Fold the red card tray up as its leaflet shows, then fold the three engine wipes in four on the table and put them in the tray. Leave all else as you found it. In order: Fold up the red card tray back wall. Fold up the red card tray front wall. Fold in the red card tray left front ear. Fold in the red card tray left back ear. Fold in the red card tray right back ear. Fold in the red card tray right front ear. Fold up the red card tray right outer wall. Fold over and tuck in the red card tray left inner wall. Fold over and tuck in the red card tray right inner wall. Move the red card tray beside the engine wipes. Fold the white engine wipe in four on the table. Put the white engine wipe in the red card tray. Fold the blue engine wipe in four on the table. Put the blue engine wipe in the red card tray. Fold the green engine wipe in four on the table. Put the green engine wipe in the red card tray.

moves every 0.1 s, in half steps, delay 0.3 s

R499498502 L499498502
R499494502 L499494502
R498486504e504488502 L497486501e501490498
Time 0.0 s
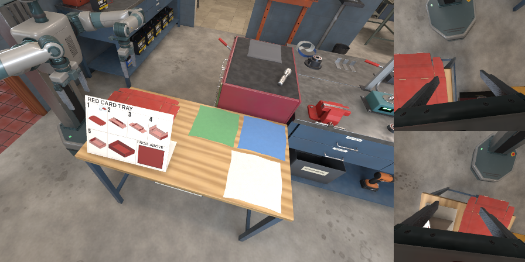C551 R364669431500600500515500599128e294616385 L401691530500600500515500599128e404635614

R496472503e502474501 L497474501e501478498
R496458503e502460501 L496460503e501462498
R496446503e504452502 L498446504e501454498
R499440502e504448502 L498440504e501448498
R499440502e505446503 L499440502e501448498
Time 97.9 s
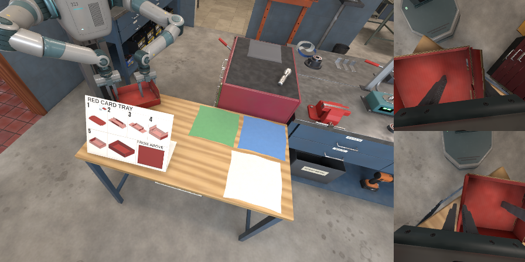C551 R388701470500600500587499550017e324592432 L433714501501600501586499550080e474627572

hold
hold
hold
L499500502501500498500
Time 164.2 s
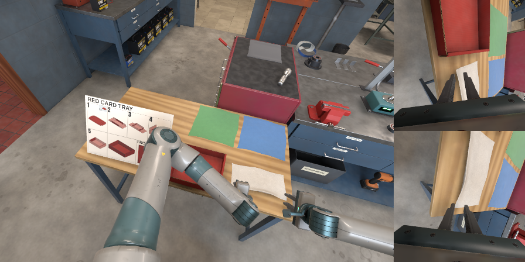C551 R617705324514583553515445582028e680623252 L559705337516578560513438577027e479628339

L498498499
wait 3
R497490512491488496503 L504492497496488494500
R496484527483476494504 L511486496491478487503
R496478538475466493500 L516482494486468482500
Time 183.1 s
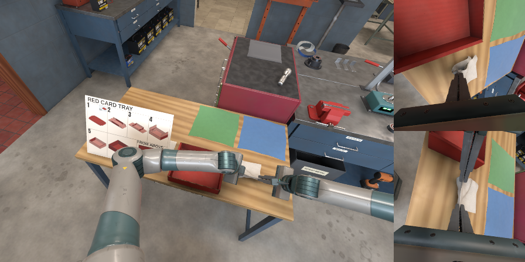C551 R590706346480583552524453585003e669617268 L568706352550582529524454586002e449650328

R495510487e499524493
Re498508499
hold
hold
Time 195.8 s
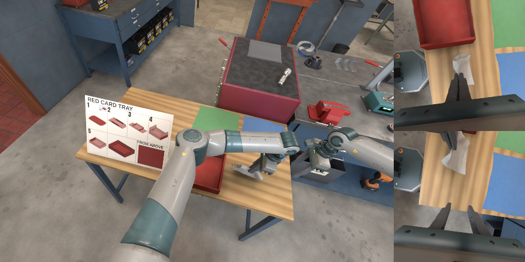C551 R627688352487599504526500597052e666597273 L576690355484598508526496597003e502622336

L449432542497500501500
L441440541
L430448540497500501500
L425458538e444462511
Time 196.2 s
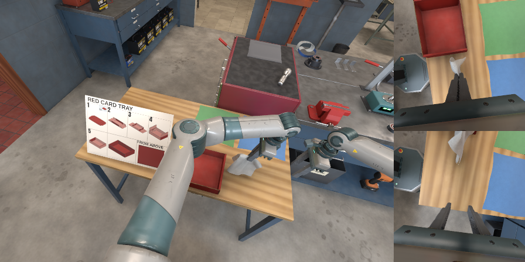C551 R627688352487599504526500597052e666597273 L571677363483598507526498597003e499613338

Re496506505 L419468535e438458510
L414480532e431466510
L410488531
L408496527498500499500
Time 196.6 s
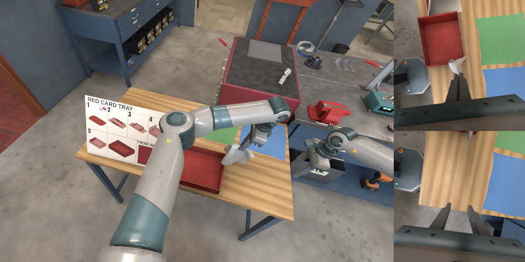C551 R627688352487599504526500597052e666597273 L559670370483598506526499597003e489607340

L408504525
L411512525
L414524524
L420528520
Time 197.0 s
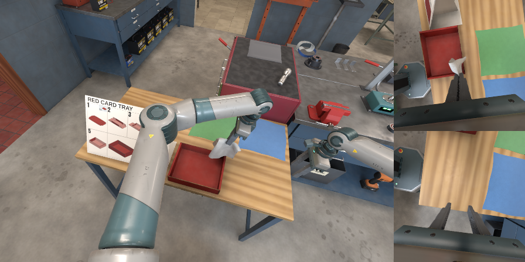C551 R627688352487599504526500597052e666597273 L543669375483598505526499597003e475605341

L443524513
hold
L491502500
L499498497
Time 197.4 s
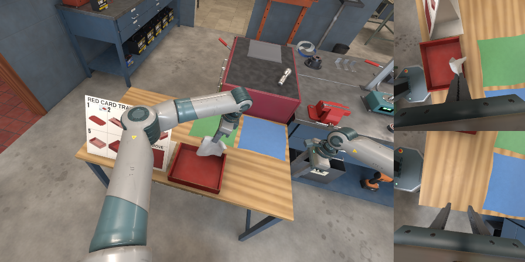C551 R627688352487599504526500597052e666597273 L530673379483598505526500597003e463608341

hold
hold
hold
hold
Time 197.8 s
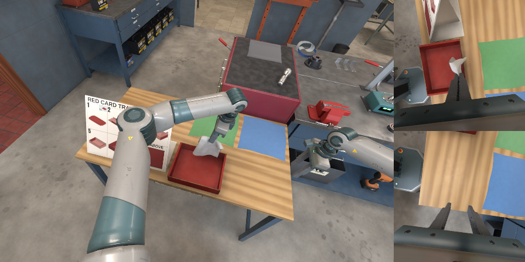C551 R627688352487599504526500597052e666597273 L529674380483598505526500597003e462608341

hold
hold
hold
hold
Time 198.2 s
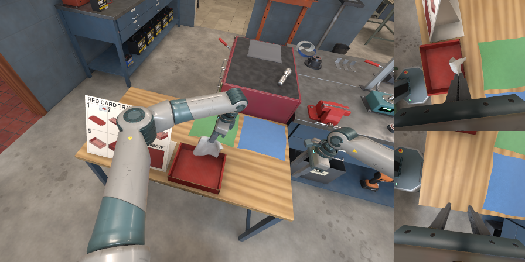C551 R627688352487599504526500597052e666597273 L529674380483598505526500597003e462608341

hold
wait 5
L493512477
L489528462
L488552459503500499500e476526495
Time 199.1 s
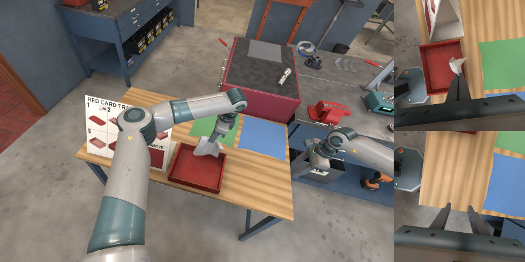C551 R627688352487599504526500597052e666597273 L529674380483598505526500597003e462608341

L489566466505500498500
L490568469511500496500
L490564464515500496500
L486560454516500494500
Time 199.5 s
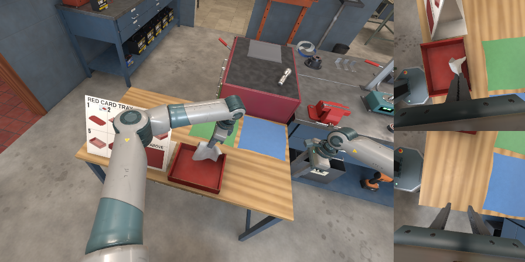C551 R627688352487599504526500597052e666597273 L527681374483598507526498597003e458612340

L486560445516500494500
L484562440518500495500
L484562440520500494500
L484562440520500494500
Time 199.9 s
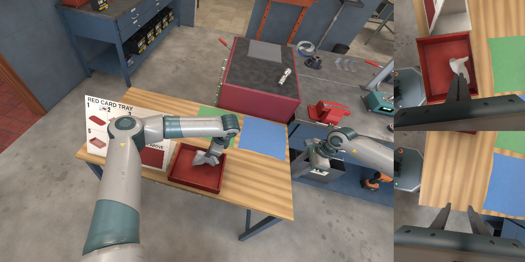C551 R627688352487599504526500597052e666597273 L525692367486598516526488596003e452618338

L485558442520500494500
L486554449520500494500
L489550457518500495500
L492542465513500495500
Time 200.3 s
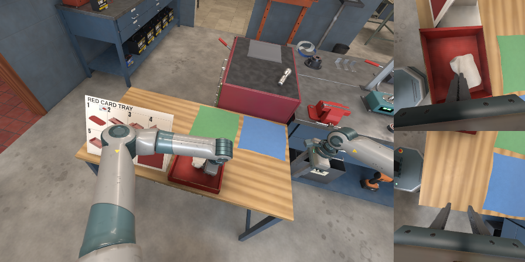C551 R627688352487599504526500597052e666597273 L523703357489595528525476594003e446626336

L495532473508500497500
L495520482505500498500
hold
hold
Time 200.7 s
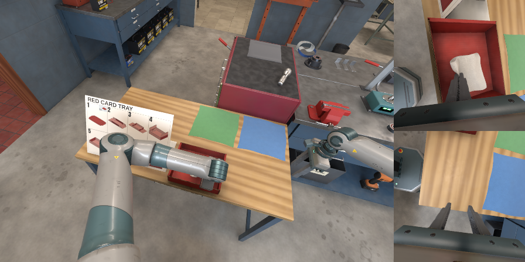C551 R627688352487599504526500597052e665597273 L521711351492593536524467591003e444632333

hold
hold
L495496496492500503500e506486505
L495490491482500505500
L495490482474500508500
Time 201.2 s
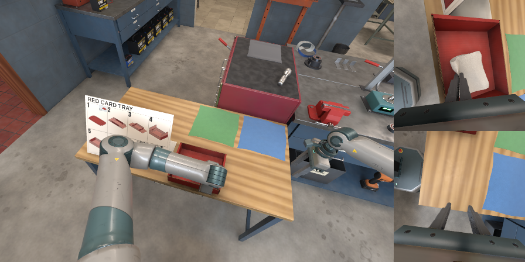C551 R627688352487599504526500597052e665597273 L521712350492592538524465590004e443634333

L495494478470500508500
L494498480475500506500
L497500488
hold
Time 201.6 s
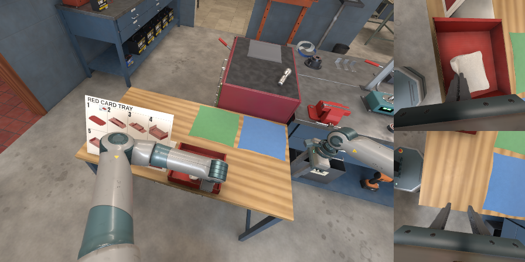C551 R627688352487599504526500597052e665597273 L521711348489596527525476594003e445630334

hold
L499500497
hold
L500484504497500501500
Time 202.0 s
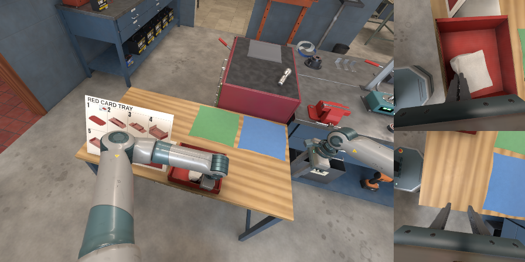C551 R627688352487599504526500597052e665597273 L520711347488597521525482595003e445630334

L502456514493500501500
L506428525490500502500
L508412535489500504500
L512410541489500504500
L514414546489500504500
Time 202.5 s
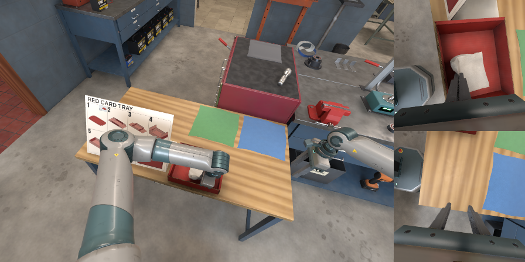C551 R627688353487599504526500597052e665597273 L521705349487597518526485596003e445626335

L516418552492500503500
L514422555493500501500
L516424560495500502500
L516428565495500502500
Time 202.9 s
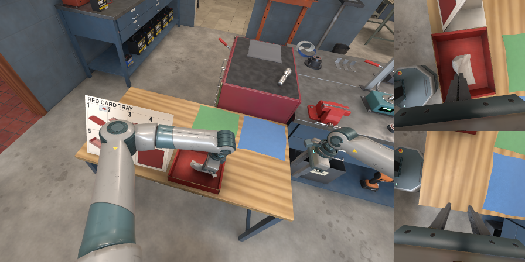C551 R627688352487599504526500597052e665597273 L523691357485598512526492596003e449618338

L518436570
L520444576e550466510
L520452580e552468511
L522460585e556470508
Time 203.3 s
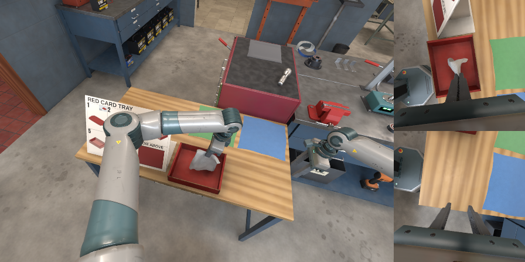C551 R627688352487599504526500597052e665597273 L526678368484598508526496597003e454611339

L521478587504500500500
L523496588507500499500
L520526576510500498500
L513556552512500497500
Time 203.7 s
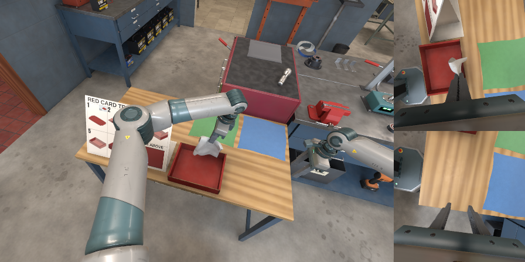C551 R627688352487599504526500597052e666597273 L530672383484598508526496597003e463606341

L506562529512500497500
L501542512
hold
L498502499
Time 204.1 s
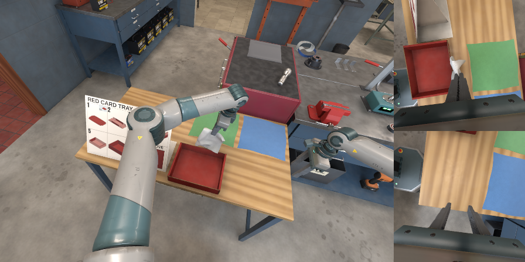C551 R627688353487599504526500597052e666597273 L533679393485598513525491596003e469610341

hold
hold
hold
hold
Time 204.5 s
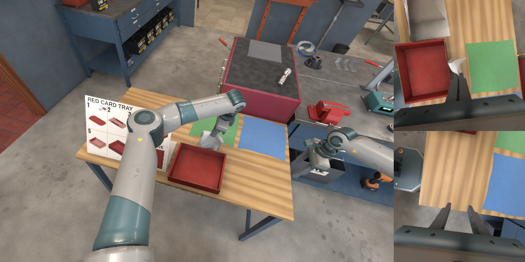C551 R627688352487599504526500597052e666597273 L533681394486598515525489596003e468611341

hold
L492518470505500498500
L484538444511500496500
L478554421518500495500
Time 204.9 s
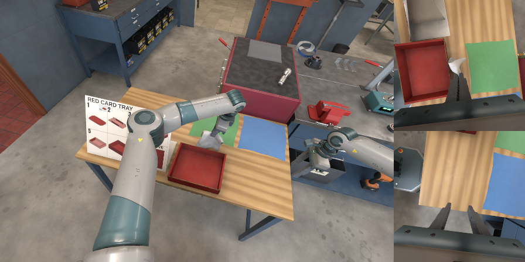C551 R627688352487599504526500597052e666597273 L533681394486598515525489596003e468611341

L475554413520500494500e431532487
L475554407520500494500
L477554408520500494500
L477556408518500495500
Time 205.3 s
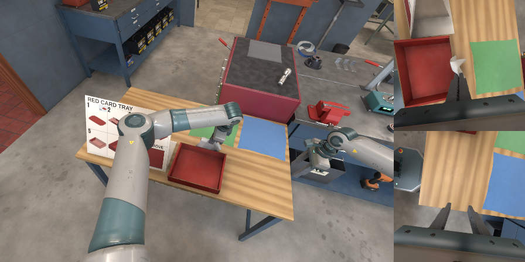C551 R627688352487599504526500597052e666597273 L530689383488596524525480595003e457616340

L477554412516500494500
L478552419511500496500
L481550427508500497500
L483548437
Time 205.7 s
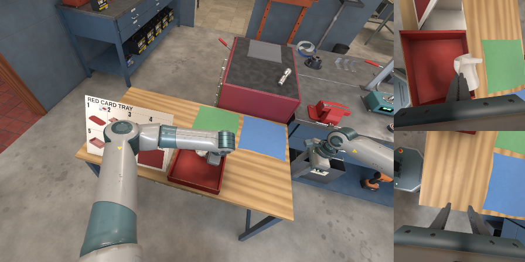C551 R627688352487599504526500597052e666597273 L526698368491593536524467591003e448622337

L485546442
L486538449497500501500
L487530456
L491518472
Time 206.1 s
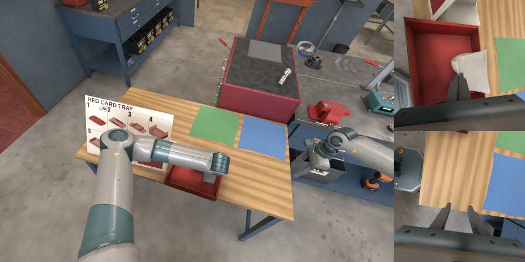C551 R627688352487599504526500597052e665597273 L523707357492592539524464590003e445629334

L496510485497500501500
L498504495
hold
L499500497
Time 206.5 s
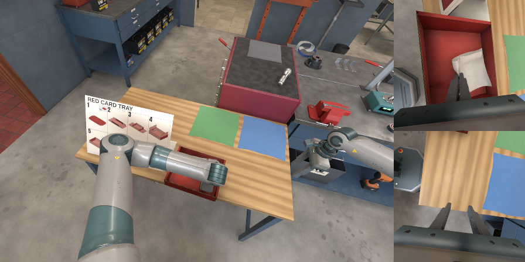C551 R627688352487599504526500597052e665597273 L521711351492592538524465590003e444632333

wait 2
L495496487503500499500e497496501
L491492476505500498500
L488492468508500497500
L487496467507500499500
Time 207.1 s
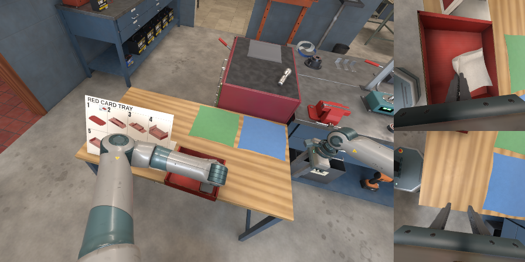C551 R627688352487599504526500597052e665597273 L521711351491592538524465591003e444632333

L488504470505500498500
L490508473505500498500
L492508483
hold
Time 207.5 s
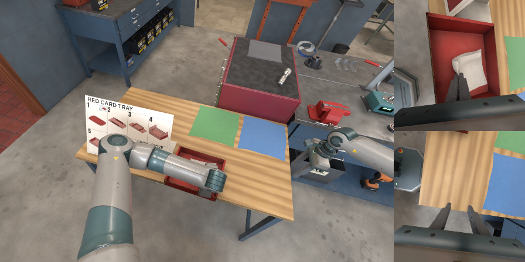C551 R627688352487599504526500597052e665597273 L520710346493591542524461589003e442633333

L497502496
hold
hold
L499498502500500500511
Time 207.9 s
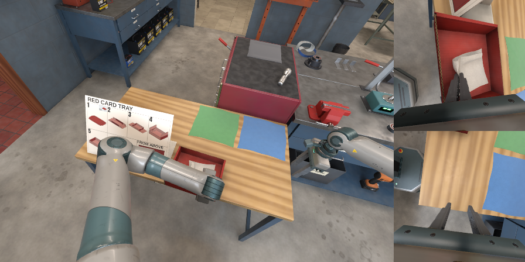C551 R627688352487599504526500597052e665597273 L519711344494590544523459588003e442634332

L501494507499500502520
L502492510
L504488511
L503476499
L501460487500500500503
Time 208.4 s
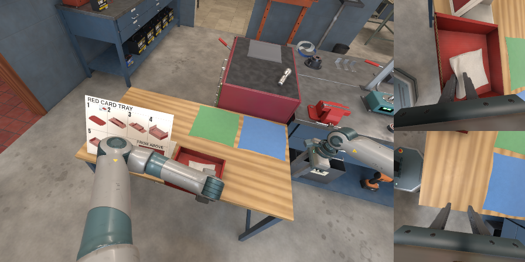C551 R627688352487599504526500597052e665597273 L519711344493590544523459588023e442634332

L500446476496500500500
L501436474493500501504
L506424483482500505500
L510420494477500507500e516436518
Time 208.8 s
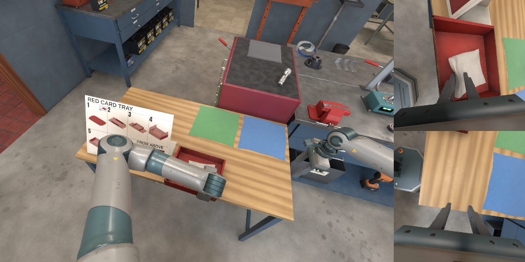C551 R627688353487599504526500597052e665597273 L519707344493590543523459588026e442631333

L511438501480500506500e513448515
hold
L501488498
hold
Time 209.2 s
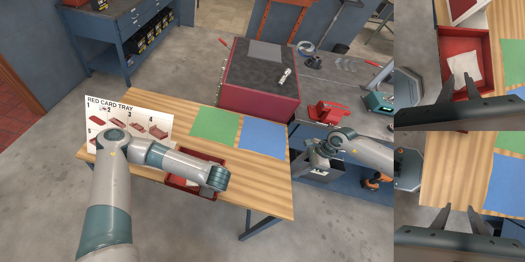C551 R627688352487599504526500597052e665597273 L520694342491593534524469592030e444622336

hold
hold
R498504508499500497500 L524492524495500497504
R496512518498500495500 L549484552488502497508
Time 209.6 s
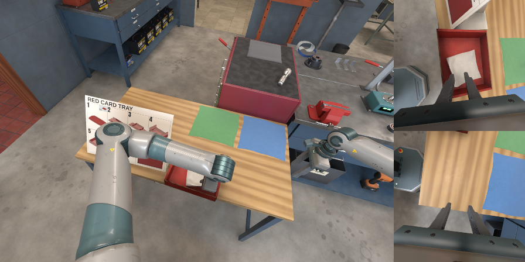C551 R627688352487599504526500597052e665597273 L521692342490594531525472593030e444621336

R494518528499500493500 L569478574485502495500
R494520531499500493500 L573476579483502494504
R494518531499500493500 L574480577483502494500
R494516528499500493500 L575484575483502494500
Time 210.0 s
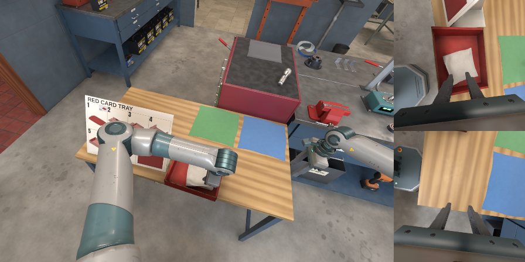C551 R626689355489599503526500597052e662598276 L527690349491596526525477594038e448620337

R494516528499500493500 L578498574486502493500
R495518529499500493500 L578512574487502494505
R494518531499500493500 L576526573489500495500
R495518529499500493500 L577532572489500495500
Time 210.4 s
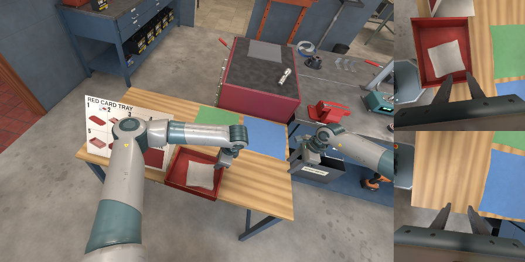C551 R625693361493600502526500597052e657600282 L540688362494599515525487596042e460618340

R495518529499500493500 L578536570489500495500
R495516529501500494500 L576536569489502495505
R495516529501500494500 L572534567491502496500
R494516526501500494500 L570532564494500495500
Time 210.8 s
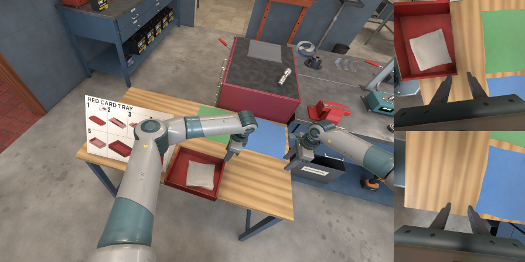C551 R625696366496600500526501597052e650603287 L554693375497600506525495597047e476621340

R496510518500500496500 L551524546495500496500
R496504509 L528514524
hold
hold
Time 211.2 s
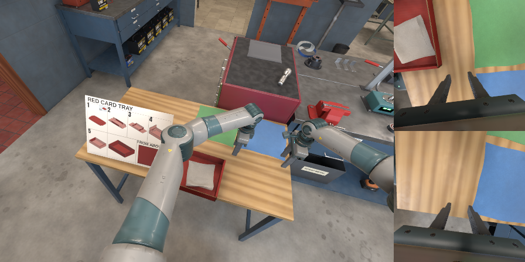C551 R624699371500600500526500597052e644606291 L566699386499600500526500597052e496624337

hold
hold
B501499500
B506499500
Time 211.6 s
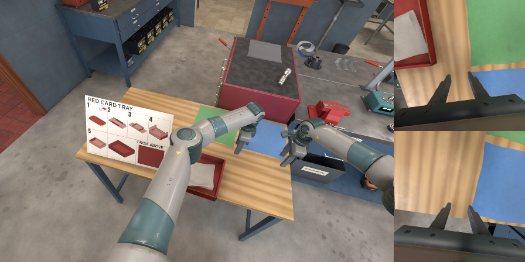C551 R624700371500600500526500597052e643606291 L567699387500600500526500597052e498624337

B514498500
B523497500
B531496500
B538496500
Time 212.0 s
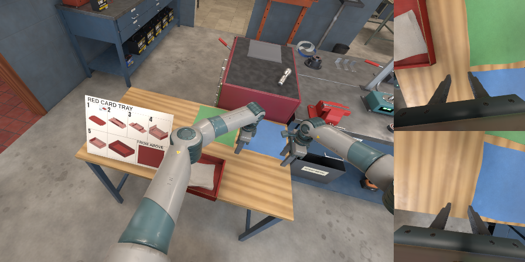C551 R625699373500600501526499597052e644607294 L568699389500600501526499597052e500624339

B543495500
B545494500
B545494500
B544495500
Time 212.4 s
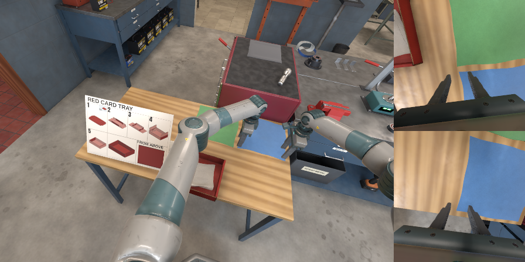C551 R631700388500600500526500597052e650607308 L575700404500600500526500597052e506624353

B542495500
B537496500
B530496500
B523497500
